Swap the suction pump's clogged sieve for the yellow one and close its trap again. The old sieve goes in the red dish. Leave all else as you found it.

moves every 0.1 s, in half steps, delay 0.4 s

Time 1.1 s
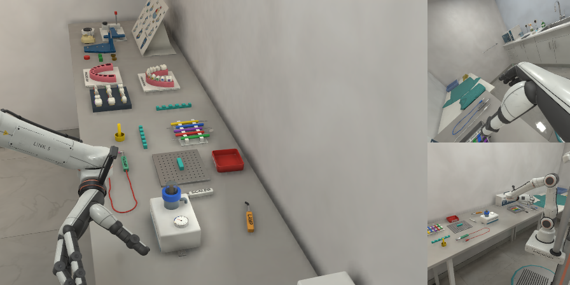C532 R455693438564542436432492427137t521485675i530648677m506649678r482650673l460647646e355620463

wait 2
Ri501500500m501500500r500485502l500497502
Ri503500500m502500500r501441491l502469509
Rm503500500r502416458l509424494
Ri503501500r503428424l511413455
Rr501466433l506444432
Rr501494464l502483451
Rl501501480
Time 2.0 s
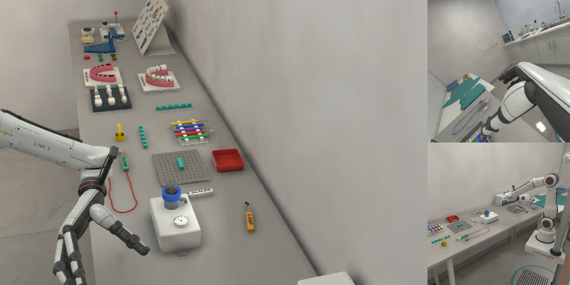C532 R455693438564542436432492427137t521485675i532648677m508649678r483590662l464611655e355620463

Rr501500497l500502494
R500494498l501502495
R500480498e500482500
R498464500l501500498e500464500
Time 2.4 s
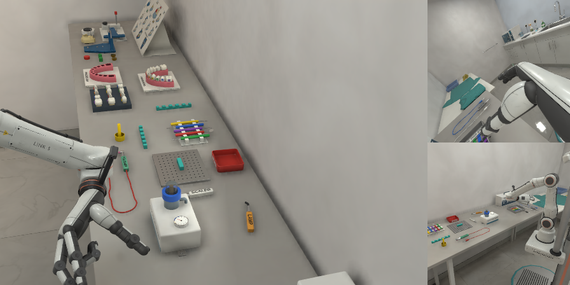C532 R455693438564542436432492427137t521484675i534648677m509649678r485557595l469554590e355620463

R498460500e502456502
R500468500r500501500e502464502
R500482498e502480502
hold
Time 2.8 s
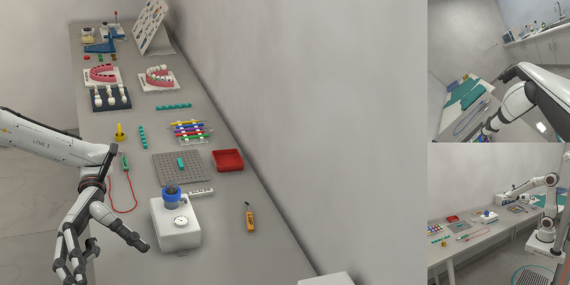C532 R455689438564542436433492427137t521484675i534648677m509649678r486556594l470556585e355616463

hold
hold
B503504500
B510514500
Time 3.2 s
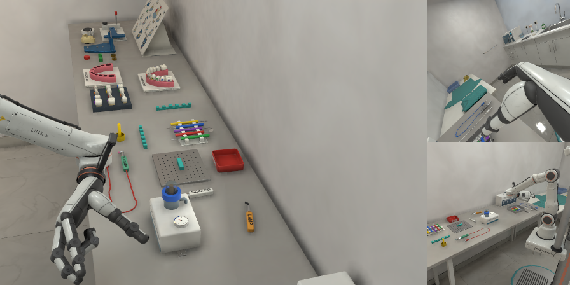C532 R455685438564542436432492427137t521484675i534648677m509649678r486557594l470555585e355611464

B518526500
B526537500
B531543500
B534546500
B532545501
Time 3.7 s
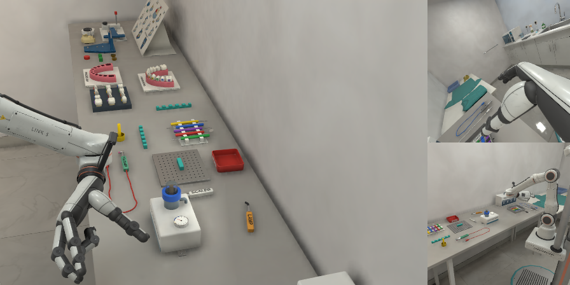C532 R455684442564542436433492427137t521484675i534648677m509649678r486557594l470555585e355611470

B529541501
B524533500
R500500496 B517524500
B508512500
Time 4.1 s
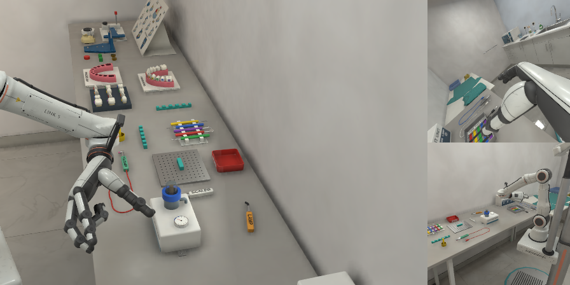C532 R456684466564542436433492427137t521484675i534648677m509649678r486557594l470555585e357611495

hold
hold
hold
hold
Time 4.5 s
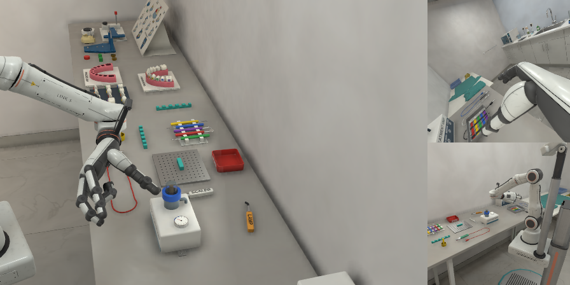C532 R457685483564542436432491427137t521484675i534648677m509649678r486557594l470555585e358611508

hold
hold
hold
R502502504504502502500t500504501i500496501m500496500
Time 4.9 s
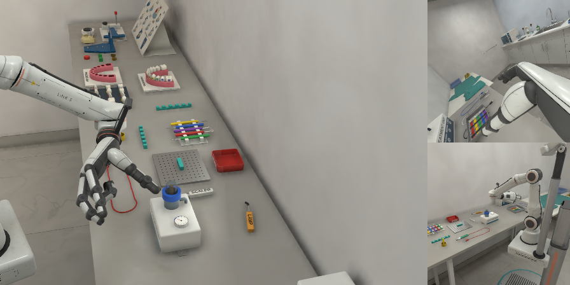C532 R457685482564542436433492427137t521484675i534648677m509649678r486557594l470555585e358611508

R505508510508504503500t500509502i500490501m500491500
R510516519513508505500t500511501i500489500m500488500
R515522529519512508500t500513500i500493499m500488500
R518528538527512511500t500510500i500493499m500488500
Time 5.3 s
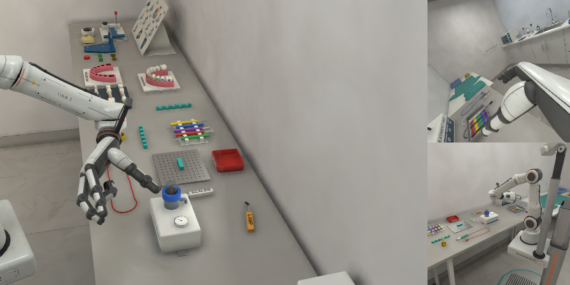C532 R457685483564543436432492427137t521485675i534647678m509648678r486557594l470555585e358611508

R521532546531512511500t500511500i500489500m500488500
R523534552533512511500t500512500i500488500m500488500
R523534556535512513500t500506500i500497500m500496500
R522532560535510513500t500509500i500497500m500495500r500500499l500500499
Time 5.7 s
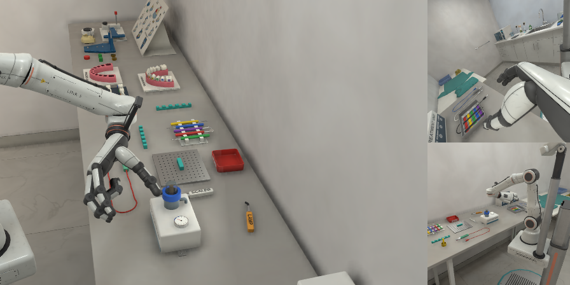C532 R460690489556555438427498432112t522500677i534634678m509633678r486557594l470555585e364613511

R522530562535508511500t499500500i500498500m500498500r500500501l501500500
R522528564537506511500t500503500i500496500m500496500r500500501l501500500
R523526568537504511500t500504500r500500501
R523522570537504509500t501518499i499492500m500491499r500501496l500501497
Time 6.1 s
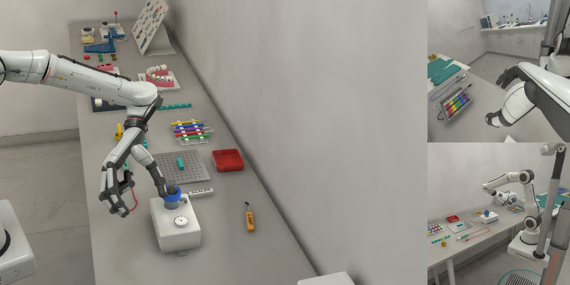C532 R464699502544574449420507441093t522511677i534625678m509624678r486557593l470555584e373615515

R521520572539504508500t500502500i500498500m500498500r500500499l499500500
R521516572539502508500t500495500m500501500r500500501l500500501
R521512572539500506500
R518508567535500507500t500495500r500500501
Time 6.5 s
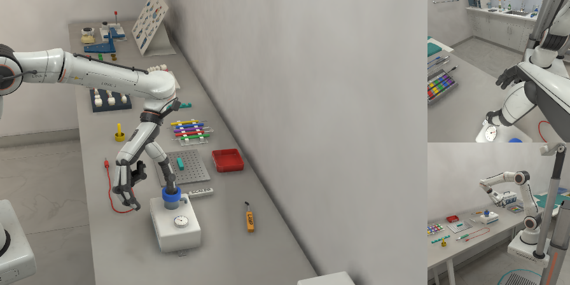C532 R469706518535588468415515449080t522518677i533620678m509618678r486557593l470556584e381619518

R514504561533500505500
R509502549528500503500
R506500538522498502500
R502498524514498503500
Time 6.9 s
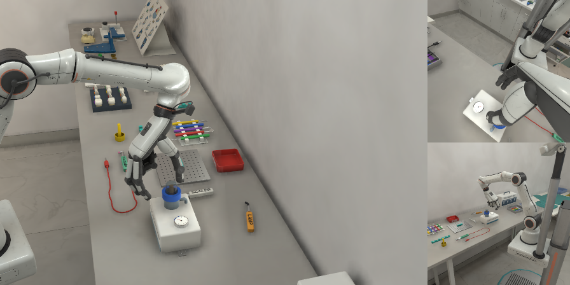C532 R474710536529595492413523456084t521514677i534619678m509619678r486557594l470556585e388622520

R499498512508498501500
hold
R498500500504500500500
hold
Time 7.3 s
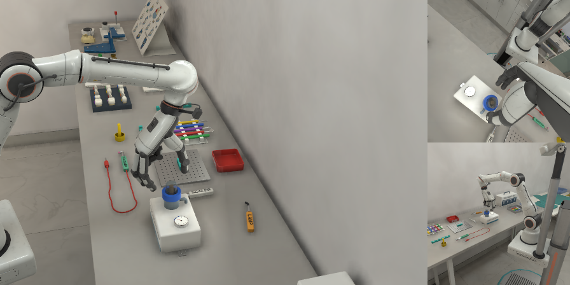C532 R475711545526596506412527460085t521513677i534619678m509619678r486557594l470556585e390624520

R498498500
hold
hold
hold
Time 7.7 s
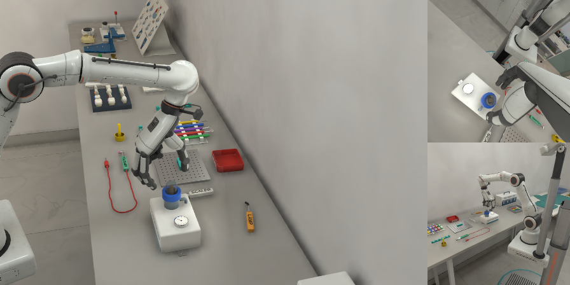C532 R475711546526596509412527461085t521513677i534619678m509619678r486557594l470556585e390624520

R500498498
R500500498t500503500i500498500m500497500
R502510498498500504500t500505500i500495500m500495500
R504522500495500511500
R508538501494500519500t500504500i500495500m500495500
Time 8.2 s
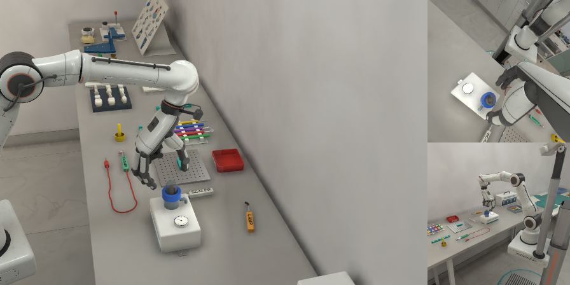C532 R475711547526596509412528461085t521513677i534619678m509619678r486557594l470556585e390624520

R512548501492500523500t500504500i500495500m500495500
R512552499490500525500t500504500i500495500m500495500
R510548499492500523500t500504500i500495500m500495500
R508534499495500515500t500504500i500495500m500495500
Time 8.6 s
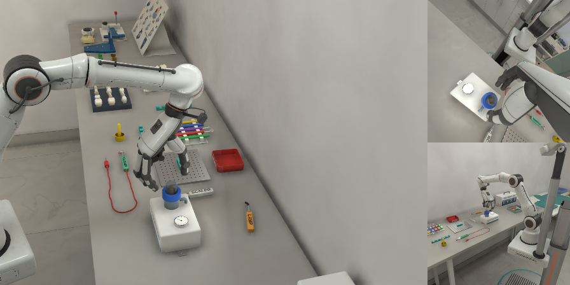C532 R476715547518598506410519460075t522518677i534614678m509614678r486557594l470556585e397629522

R504522500497500508500t500504500i500495500m500495500
R500508500t500504500i500495500m500495500
Rt500504500i500495500m500495500
R498498500500498500500t500505500i500495500m500495500
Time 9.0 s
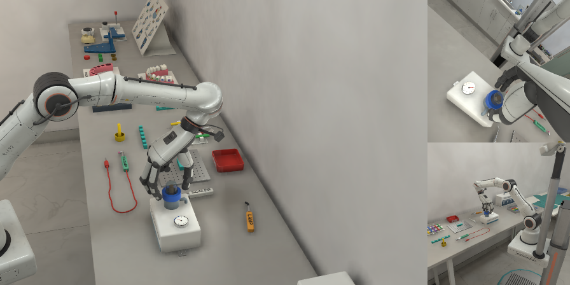C532 R478726546502600501409502459064t522523677i534608678m508607678r486557594l470556585e409641527

R498498500500496500500t500505500i500494500m501500500
R500500498500488500500t499500500i500494500
R500500498500476500500t500507499i500496499m500496499r500500499l500500499
R498498498500444500500t501522495i499490497m499487496r500500496l500500497
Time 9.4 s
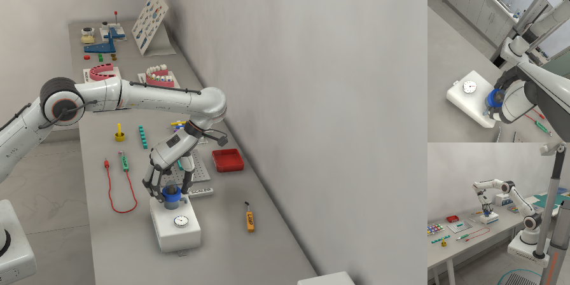C532 R478727546500600500409500459054t522527677i534602678m508602678r486557594l470556585e411643528

R498498498500412498500t503536490i498484495m499481494l501500496
R498498500498398498500t503539489i498482495m500481494r500500496l501501496
R498496498498398498500t503539489i498482496m500481494r500500496l501501496
R498496498498396498500r500500496
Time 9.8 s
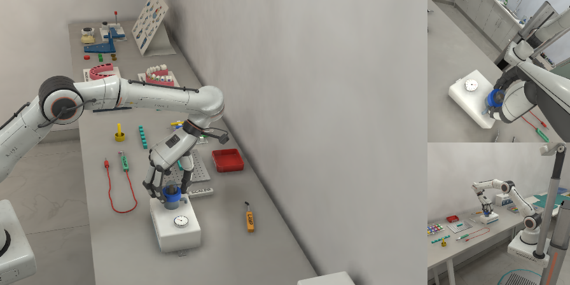C532 R478727546500600501421500439050t522529677i534599678m509601678r486557593l470556584e408641529

R496498496498398498500r500501496l501501497
R496498496498398498500t502540488r500501496l500501497
R496498496498398498500
R495498494500400500500m499483494r499501496l500501497
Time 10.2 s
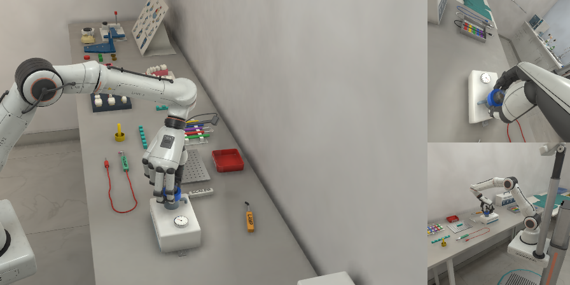C532 R478727547500600501486501401048t523530677i534598678m509600677r486557587l470557579e393628530

R495498494500402500500
R495500492500406498500i497482495r499501497l500501497
R495500492500408498500
R495500492502420498500t499539488r500502498
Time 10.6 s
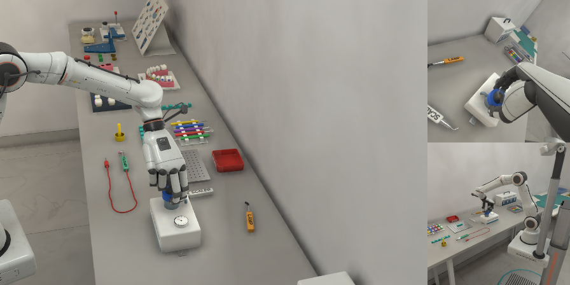C532 R478727547499600500560501420048t524530677i534598678m509600677r486558583l470558575e375617520

R495500492502434498500
R495500492502446498500
R497500492502456500500t498538489m500482494r500502499
R497500492500464500500
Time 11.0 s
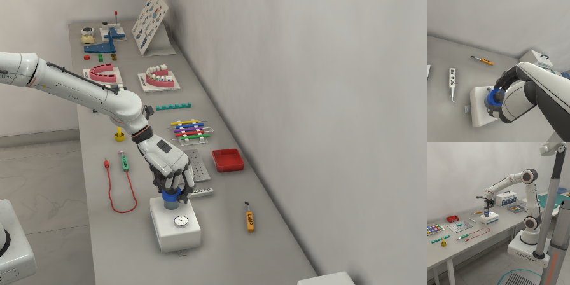C532 R478727547499600500597501477048t525531677i534599678m508600677r486559580l469559573e363612510

R497500492500470500500
R499500492502472500500t497537489i497480495m500481494
R499500492502474500500
R499500492500474500500
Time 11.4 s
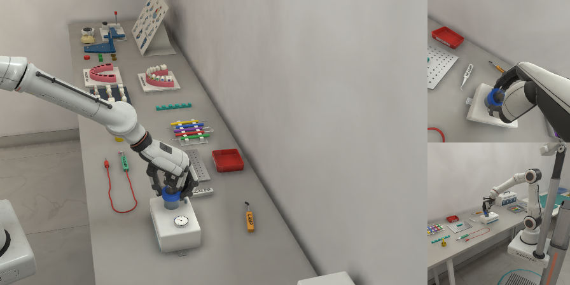C532 R478726547500600499599500512048t525531676i534600678m508601678r486561579l469559572e360611507

R499500492500474502500
R499500492502474502500
R499500492502472500500
R499500492500466500500
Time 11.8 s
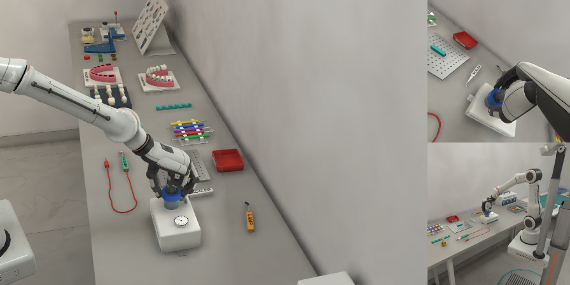C532 R478726547500600499594500533048t524531676i534600678m508601678r486561579l469559572e361612506

R499500492500460502500
R501500492502454502500t497536489m500480493
R501500492502448500500
R501500494500440500500
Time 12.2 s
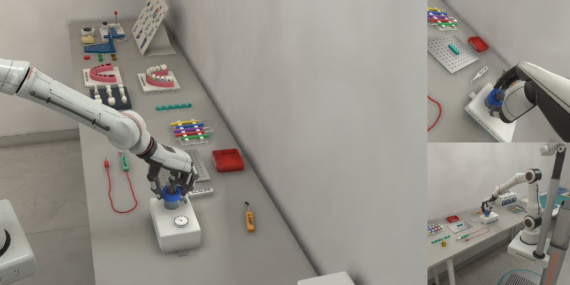C532 R478726547500600499585500553048t524531676i534600678m508601678r486561579l469559572e363612506

R501498494500428502500
R503498494500418502500
R503498494500408502500
R503498494500402502500
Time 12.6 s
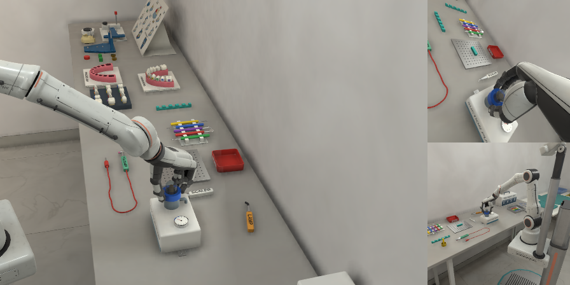C532 R477726547501600500557500582048t522531676i534600678m509601678r486561579l469559572e371614505

R504498496500402502500
R504498496498408502500
R504498498498426504500
R504498498498448504500
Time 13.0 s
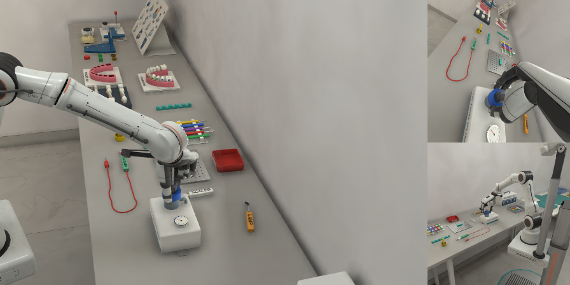C532 R477726547501600500493500600048t522531676i534599678m509601678r486561579l469559572e389621506

R504498498498474502500
hold
hold
Rt500531492i498483496m500482495
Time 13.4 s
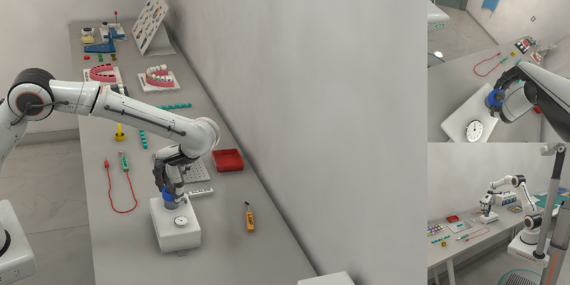C532 R477727546500600501440499580048t521531676i534600678m509602678r486561579l469559572e403631510

Rt500513498i499493499m500492498
R502498500498502500500t500499500i500501500m499500500
R502498498498506498500t500499500m500501500
R502498498500518498500t500499500i500502500m500502500
R500498498500536500500t499498500i499502500m500502500
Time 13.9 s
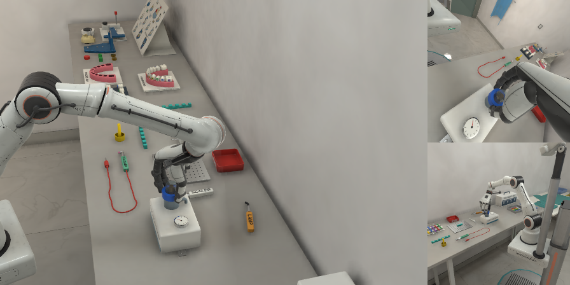C532 R477727546500600501437499578048t521531676i534600678m509602678r486561579l469559572e404632510

R500498498500564500500t499496500i499504500m500504500r500500501l500500501
R500496500502588498500t500495500i499506499m500505499r500499502l501497504
R498494498502598498500t500497500i499505499r500497509l501497508
R496496498502600498500i500502500m500500499r500498505l501498505
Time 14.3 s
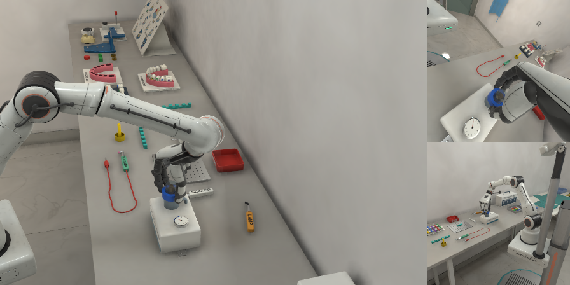C532 R478727546500600500445500584054t522529677i535603679m509605679r486561579l469559572e402630509

R496498500502596496500r500498509
R496496500500590496500m500498500r500498507l500500502
R496496498500578496500i500499500
R498496498500566496500t500501500l500500502
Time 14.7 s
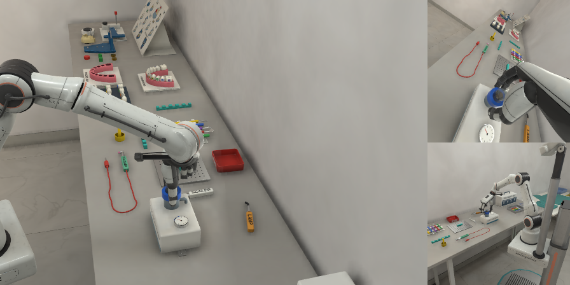C532 R478727546498600499507501600063t521525677i533609678m509610678r486559585l469556578e385619505

R498498500500556496500r500500501l501500502
R498498500500550496500l501500502
R498498500500542498500l501500503
R498496500498536498500
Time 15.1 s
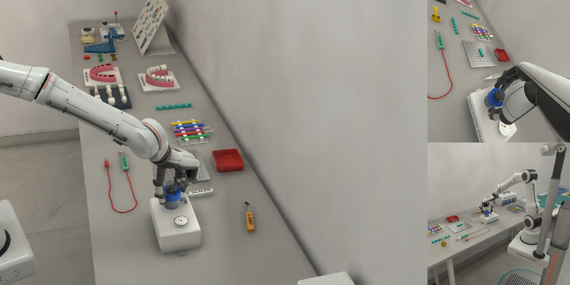C532 R478727546498600500565501576062t521525677i534608678m509608678r486557593l469556581e369613505

R498498500498532498500l500500502
R498498502500528498500
R500498500500526500500
R500498498498526500500
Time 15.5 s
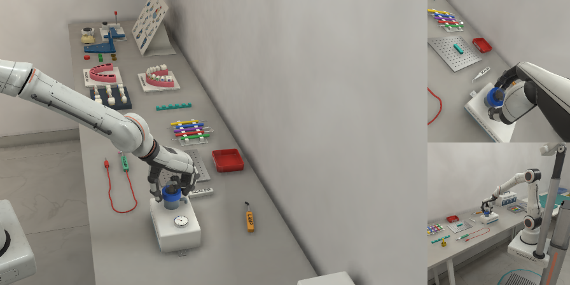C532 R478727546499600501588500547061t521525677i534608678m509607678r486557593l470556583e362612506

R500498500498528500500
R498498500500530500500
R500498500500532500500
R500500498498536500500
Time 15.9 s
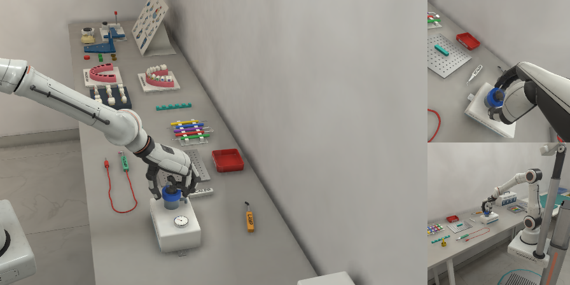C532 R478726546499600501596500527061t521525677i534608678m509607678r486557593l470556585e360611506

R500500500498544500500
R500498500498554498500
R500498498498568498500
R500498498500584500500
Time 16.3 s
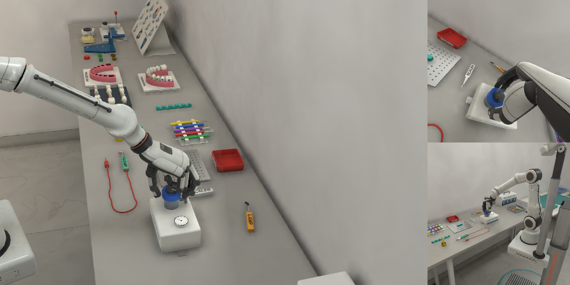C532 R478726547499600501600501504061t521525677i534608678m509607678r486557593l470556585e360612508

R500500500500594502500
R498500502498598502500
R498502502498598502500
R498502500498604504500
